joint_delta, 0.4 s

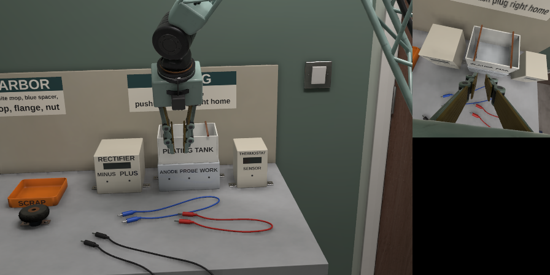R joints -15 24 111 -35 31 70, 803 111 167, 38 -20 -90, -45 -89 1, 25. Torso joints 22. Base. Camera -244 693 584, 80 -51 -32, -55 -84 -2

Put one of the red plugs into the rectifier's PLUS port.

R512485565593423265500 B500500500
